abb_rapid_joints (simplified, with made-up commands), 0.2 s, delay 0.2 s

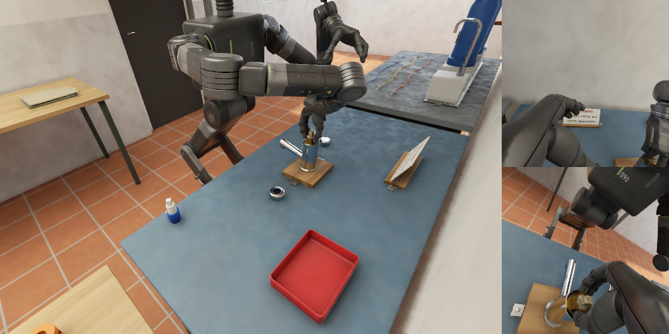R joints 94 27 -99 71 128 -97 -112, 454 -127 143, 0 1 -100, -92 40 0, 27, tips 15 26 124, 23 68 125, 6 67 125, -10 42 56, -22 42 51. L joints 42 32 -8 138 52 -95 76, 423 126 321, 21 -71 -67, -98 -18 -11, 96, tips 15 12 123, 21 -106 124, 4 -106 125, -13 -107 122, -28 -104 102. Torso joints 290. Base. Camera 762 -755 546, -54 59 -60, 77 64 -7
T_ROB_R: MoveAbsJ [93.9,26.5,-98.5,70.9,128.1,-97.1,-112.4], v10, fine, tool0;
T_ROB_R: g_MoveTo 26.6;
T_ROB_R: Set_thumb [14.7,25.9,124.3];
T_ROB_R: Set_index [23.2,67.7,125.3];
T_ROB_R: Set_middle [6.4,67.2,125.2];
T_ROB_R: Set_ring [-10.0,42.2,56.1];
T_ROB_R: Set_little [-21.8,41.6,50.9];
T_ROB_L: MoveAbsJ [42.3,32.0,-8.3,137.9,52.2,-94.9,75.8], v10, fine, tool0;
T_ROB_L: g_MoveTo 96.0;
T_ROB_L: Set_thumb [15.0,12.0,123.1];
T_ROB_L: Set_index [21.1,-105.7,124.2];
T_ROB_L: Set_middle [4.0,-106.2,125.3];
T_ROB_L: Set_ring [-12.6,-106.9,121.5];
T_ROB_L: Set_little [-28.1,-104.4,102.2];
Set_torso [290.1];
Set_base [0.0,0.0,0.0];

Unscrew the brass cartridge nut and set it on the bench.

T_ROB_R: MoveAbsJ [94.0,27.0,-98.3,71.3,128.5,-96.6,-111.0], v20, fine, tool0;
T_ROB_R: g_MoveTo 29.5;
T_ROB_R: Set_thumb [14.7,24.5,124.4];
T_ROB_R: Set_index [23.2,68.9,125.4];
T_ROB_R: Set_middle [6.3,68.3,125.2];
T_ROB_R: Set_ring [-9.9,41.5,56.1];
T_ROB_R: Set_little [-21.0,40.8,51.5];
T_ROB_L: MoveAbsJ [42.2,32.0,-8.3,137.9,52.2,-94.8,75.8], v10, fine, tool0;
Set_base [-0.1,-0.1,0.0];
